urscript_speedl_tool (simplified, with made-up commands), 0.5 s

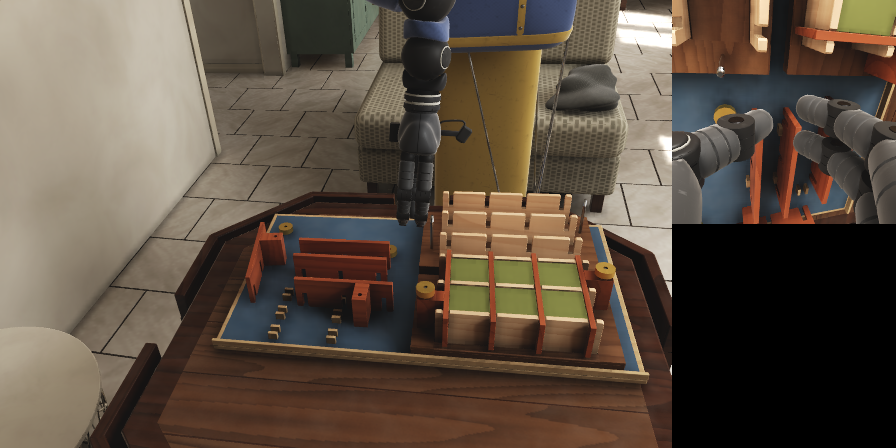R 86 593 885, -11 96 -25, -15 -26 -95, 17, tips 0 -20 177, 15 19 178, -15 19 178. Camera 1493, -5 57 82, 100 8 0

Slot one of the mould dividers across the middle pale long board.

speedl(in_tool([-0.166, 0.064, 0.080, 0.35, -0.47, -0.06]), a=5)
rq_move(228)
set_thumb([0.000, 0.000, 0.000])
set_index([0.000, 0.000, 0.000])
set_middle([0.000, 0.000, 0.000])
